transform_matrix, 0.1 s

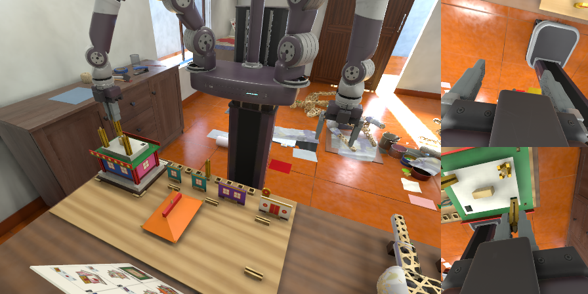R 369 -406 984, 0 0 -100, -1 -100 0, 15. L 165 374 983, 1 1 -100, 0 -100 -1, 94. Base. Camera 893 280 1384, -75 -33 -58, -41 91 1
right matrix: 1.000 -0.010 0.003 0.369 -0.010 -1.000 -0.001 -0.406 0.003 0.001 -1.000 0.984; gripper: 0.015
left matrix: 1.000 -0.001 0.008 0.165 -0.001 -1.000 0.008 0.374 0.008 -0.008 -1.000 0.983; gripper: 0.094
base: 0.000 0.000 0.000

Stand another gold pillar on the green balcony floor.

right matrix: 1.000 -0.010 0.003 0.369 -0.010 -1.000 -0.001 -0.405 0.003 0.001 -1.000 0.981; gripper: 0.000
left matrix: 1.000 -0.001 0.007 0.165 -0.001 -1.000 0.009 0.374 0.007 -0.009 -1.000 0.983
